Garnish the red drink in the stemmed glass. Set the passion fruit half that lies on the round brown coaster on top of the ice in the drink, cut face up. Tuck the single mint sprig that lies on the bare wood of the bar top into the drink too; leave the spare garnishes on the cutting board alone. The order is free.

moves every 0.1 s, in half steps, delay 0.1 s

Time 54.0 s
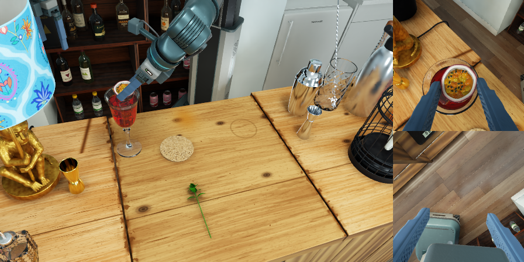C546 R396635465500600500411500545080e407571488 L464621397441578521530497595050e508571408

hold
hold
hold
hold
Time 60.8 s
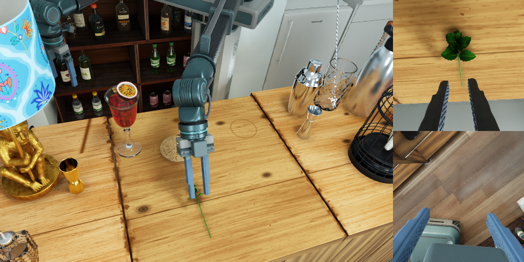C546 R396672465500600500411500545080e406610488 L513661349515583447595504532026e510610407

R500544500e499546497 L499544502e500546496
R499540502e499544497 L499540502e499544497
R499526502e498532499 L501526503e499532497
R501508503
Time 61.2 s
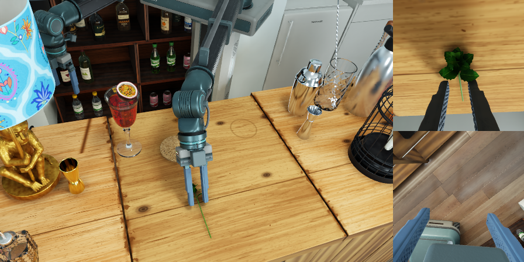C546 R396681465500600500411500545080e406618488 L512670349515583447595504532026e510618407

hold
hold
hold
L499494502500500500480
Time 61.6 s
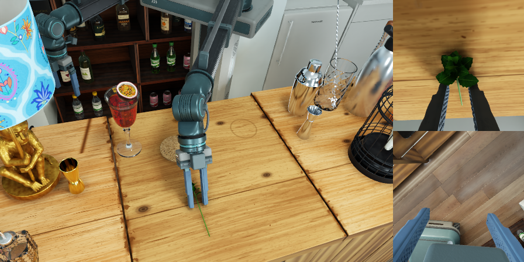C546 R396681465500600500411500545080e407618488 L513671349515583447595504532026e510618407

hold
hold
hold
L501494503
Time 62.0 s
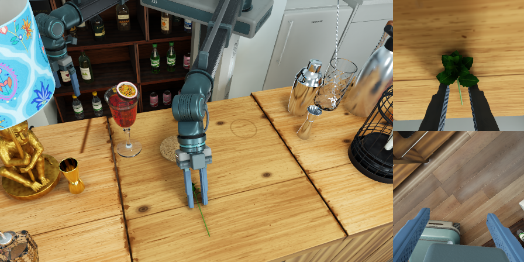C546 R396681465500600500411500545080e407618488 L512671349515583447595504532012e510618406

hold
hold
hold
hold
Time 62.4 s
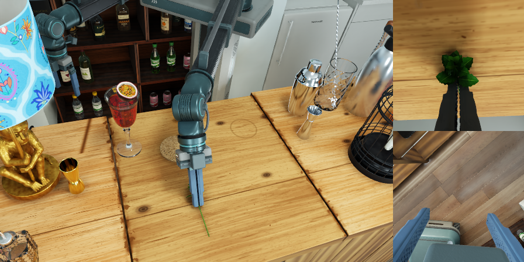C546 R396681465500600500411500545080e407618488 L512671349515583447595504532003e510618407

hold
hold
R499490502 L501488503
R499480502e499484497 L501480503e499484497
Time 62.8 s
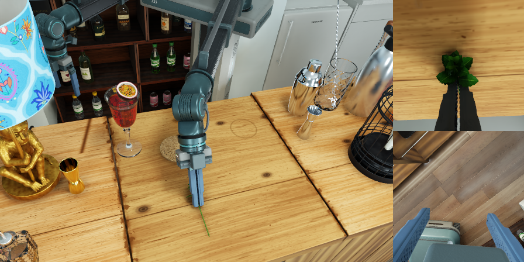C546 R396681465500600500411500545080e406618488 L513671349515583447595504532003e510618407

R501470503e499474497 L501468503e499474497
R501460503e499466497 L499460502e499466497
R501452503e499458497 L499450502e498458499
R499444502e499456497 L499442502e497456503
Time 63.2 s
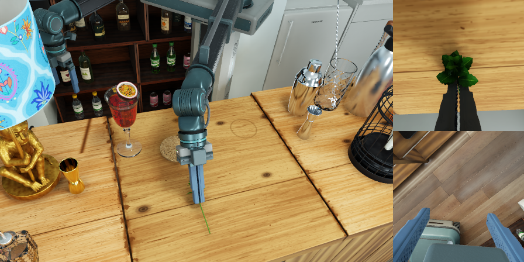C546 R396675465500600500411500545080e407611488 L513665349515583447595504532003e510611407

R499436502e499454497 L501434503e497454507
R499438502e499456497 L501438503e498456506
R501436503e499456497 L499440502e497456501
R501438503e499456497 L499442502e498456499
